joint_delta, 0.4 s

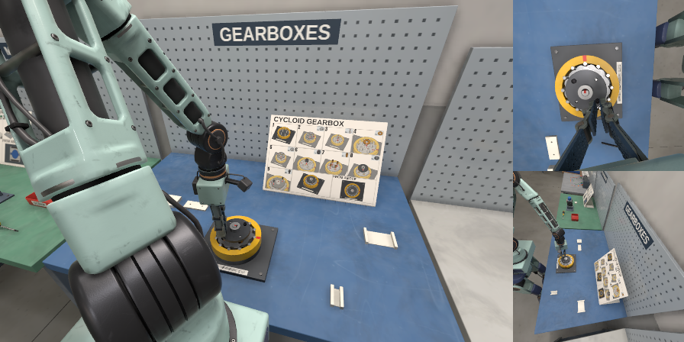R joints -60 30 -49 137 47 32 49, 341 93 99, -1 0 -100, -97 -23 0, 9. Torso joints 441. Base. Camera -72 -148 584, 80 25 -54, 28 -96 -3

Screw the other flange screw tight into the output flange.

R544473555506447470351515 B500500500
